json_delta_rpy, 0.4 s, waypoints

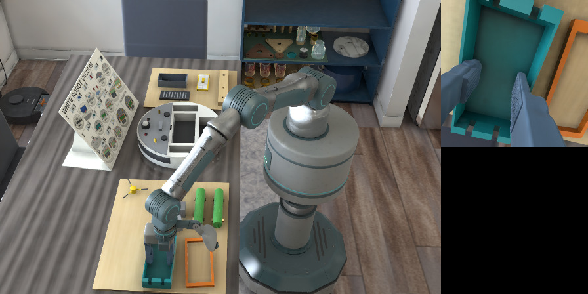R 494 552 791, 0 0 -100, -100 2 0, 45. Base. Camera 338 1475 2103, 0 -74 -67, -100 -2 2

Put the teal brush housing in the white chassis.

{"arm": {"position": {"x": -2.0, "y": 0.0, "z": 0.0}, "rotation": {"roll": 0.1, "pitch": -0.1, "yaw": 0.0}, "grip": 0.55}}
